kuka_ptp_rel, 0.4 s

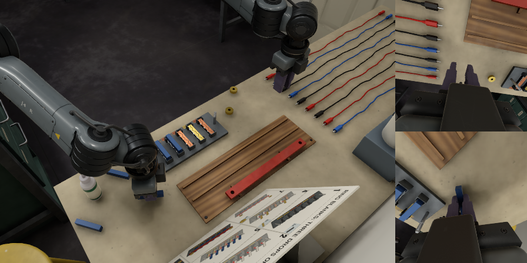R joints 17 15 -37 70 -57 -63 20, 410 -131 32, 1 0 -100, 93 -37 1, 11. L joints -16 -3 10 106 37 -90 -38, 309 340 105, 0 0 -100, 15 -99 0, 22. Torso joints 757. Base. Camera 747 -177 710, -53 28 -80, 47 88 0

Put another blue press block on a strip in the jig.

R: PTP_REL {A1 -7.99, A2 -7.46, A3 9.82, A4 9.98, A5 -6.60, A6 -14.21, A7 19.66}
R: GRIP(0.0)
